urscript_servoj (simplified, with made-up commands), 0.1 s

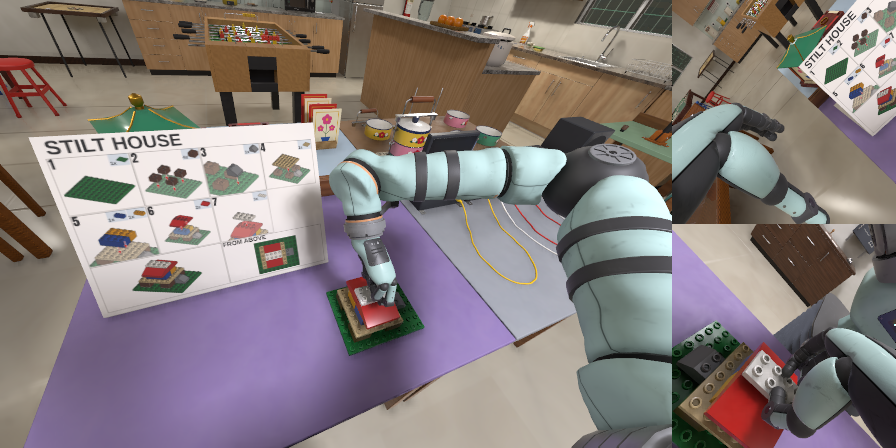R joints 103 69 -88 109 -90 118 19, 403 -209 858, -2 0 -100, -100 -1 2, 6, tips 15 26 90, 15 53 91, 5 37 54. L joints -44 110 111 112 145 -121 82, 394 338 1154, 0 0 -100, -100 0 0, 81, tips 13 10 103, 18 -89 104, 3 -90 105. Torso joints 133. Base. Head -21 29. Camera 223 -31 1243, 65 -31 -69, -34 -93 10
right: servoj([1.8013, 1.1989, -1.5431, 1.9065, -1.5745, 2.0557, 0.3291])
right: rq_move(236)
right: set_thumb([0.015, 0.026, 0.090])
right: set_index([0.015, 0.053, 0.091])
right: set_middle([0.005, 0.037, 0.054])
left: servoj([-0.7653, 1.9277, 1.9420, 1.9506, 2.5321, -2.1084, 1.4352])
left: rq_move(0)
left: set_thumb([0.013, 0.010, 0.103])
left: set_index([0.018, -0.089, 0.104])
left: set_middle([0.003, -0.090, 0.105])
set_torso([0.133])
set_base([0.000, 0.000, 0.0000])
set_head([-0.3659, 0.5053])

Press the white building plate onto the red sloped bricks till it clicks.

right: servoj([1.7867, 1.1880, -1.5465, 1.8997, -1.5802, 2.0391, 0.3337])
right: rq_move(255)
right: set_thumb([0.015, 0.031, 0.089])
right: set_index([0.016, 0.048, 0.090])
right: set_middle([0.005, 0.037, 0.053])
left: servoj([-0.7665, 1.9309, 1.9407, 1.9473, 2.5297, -2.1070, 1.4335])
set_base([0.000, 0.000, 0.0002])
set_head([-0.3637, 0.5053])
